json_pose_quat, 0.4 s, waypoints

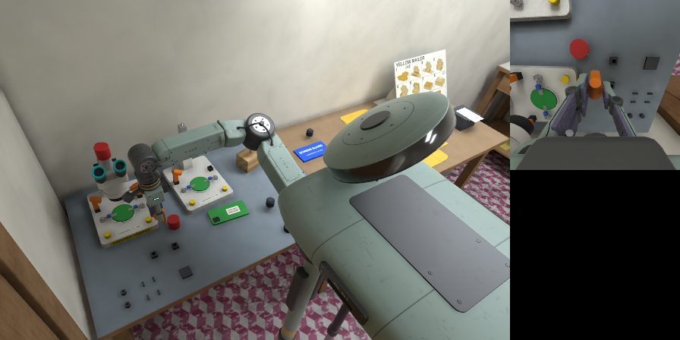R 578 364 142, 0 -4 -100, -100 -2 0, 22. Base. Camera -162 492 1036, 60 -40 -69, -50 -86 6
{"arm": {"position": [0.578, 0.364, 0.142], "rotation": [0.012, 0.713, -0.701, 0.013], "gripper": 0.022}, "base": [0.000, 0.000, 0.000]}

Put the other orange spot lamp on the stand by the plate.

{"arm": {"position": [0.683, 0.235, 0.163], "rotation": [0.008, 0.721, -0.693, 0.007], "gripper": 0.000}}
